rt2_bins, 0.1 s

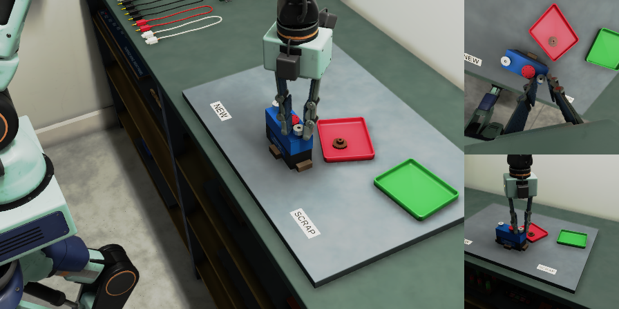R 506 -147 116, 0 0 -100, 59 -80 0, 26. Base. Camera 78 -808 761, 31 68 -67, 88 -47 -7

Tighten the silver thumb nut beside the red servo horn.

0 129 127 128 128 128 170 207 128 128 128
